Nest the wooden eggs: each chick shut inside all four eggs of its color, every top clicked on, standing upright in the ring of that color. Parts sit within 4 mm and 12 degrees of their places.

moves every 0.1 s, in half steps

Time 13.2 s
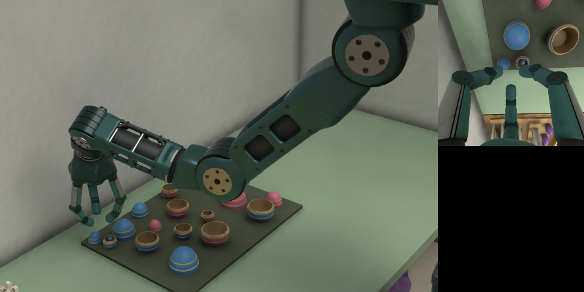C527 R429694556500600500535500406029t500477653i520511653m480511652e496646516

R479506513501464502500
R490506507501468502500
R496504501501480502500
R498500501
hold
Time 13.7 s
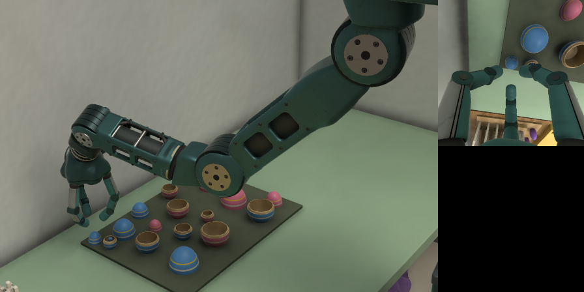C527 R425695557499600500555500417029t500477653i520511653m480511652e496646518

R500500500
R500504500
R502522499499498498500
R502540499499494498500
R502550499
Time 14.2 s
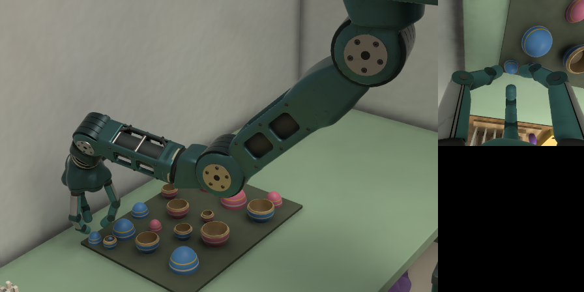C527 R426701557500600500557500418029t500477653i520511653m480511652e496646518

R500550500
R500538500
R500522500
hold
hold
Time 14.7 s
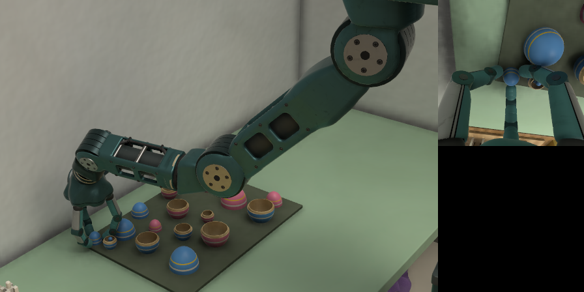C527 R426708557500600500557500418029t500477653i520511653m480511652e496646518

hold
Rt500506500i495497500m504498500
hold
Rt500506500i495497500m504498500
Rt500502499i498499499m501499499
Rt500505497i494496496m505497497
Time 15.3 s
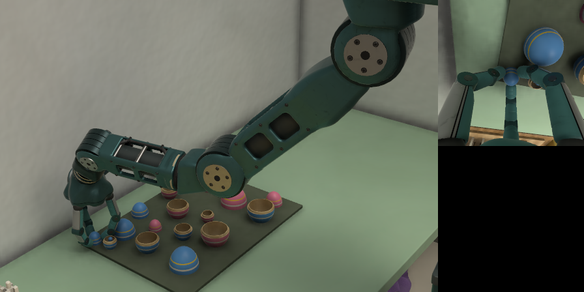C527 R426708557500600500557500418023t500481653i517510654m482510653e497646518

Rt500508496i490494494m510494495
Rt500509496i488493494m512493495
hold
R500496500
R500486500
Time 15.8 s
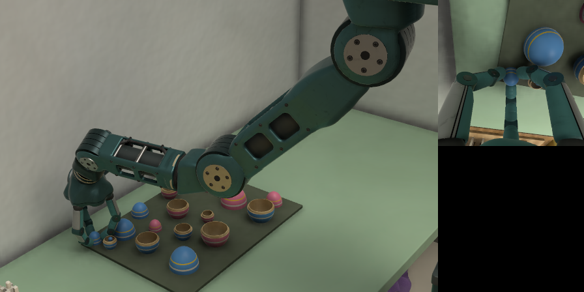C527 R426708557500600500557500418020t500482652i516509652m483510652e497646518

R500472500500508500500
R500460500500522500500
R507450496500532500500
R517444489502536499500
R528456481502536499500
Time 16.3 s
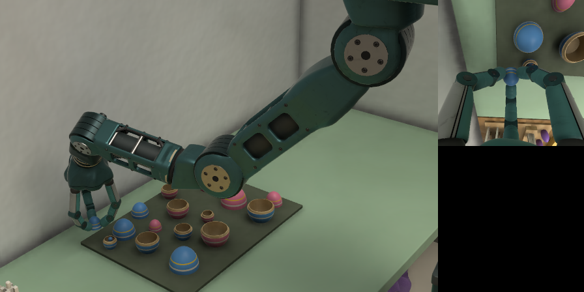C527 R427697556500600500539501408020t500482652i516509652m483510652e496646516

R536478479499536498500
R534498482499532498500
R523508487499526498500
R510508493500518500500
hold
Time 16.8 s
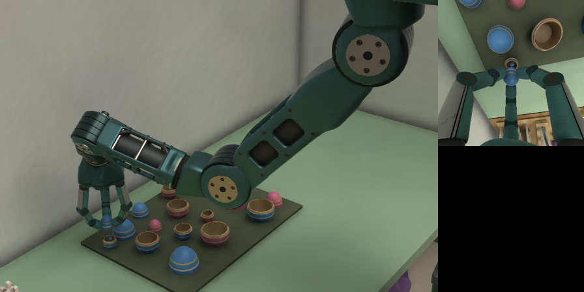C527 R434695552500600501513501401020t500482652i516509652m483510652e498649513

R502500499499502498500
hold
hold
R501514502
R501526502
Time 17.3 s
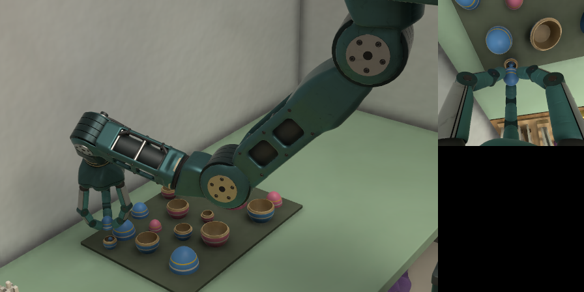C527 R434696552500600500512500401020t500482652i516509652m483510652e498649513

R502532499
R502532499
R500526500
R500518500
R500516500
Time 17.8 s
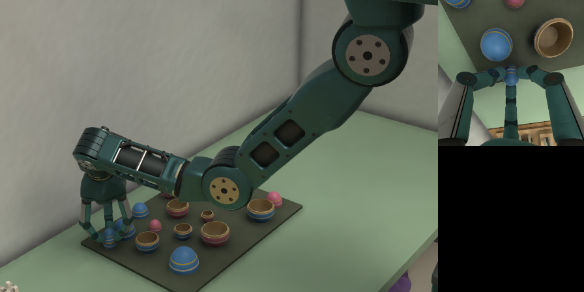C527 R435703552501600500512500401020t500482652i516509652m483510652e499650513

R500518500
hold
R502512499
hold
hold
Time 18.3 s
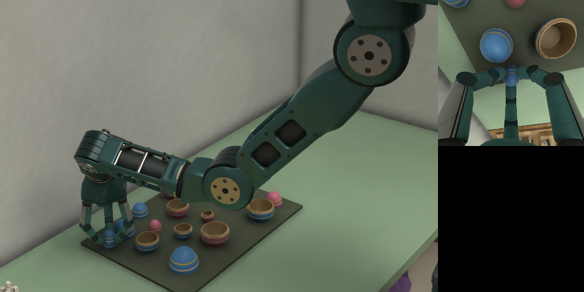C527 R434704552500600501512501401020t500482652i516509652m483510652e499650513

R501514498t500510495i487492493m513492492
R502518499t500517492i479488488m521488487
R502520499t500519490i477486485m523486485
R502524499
hold
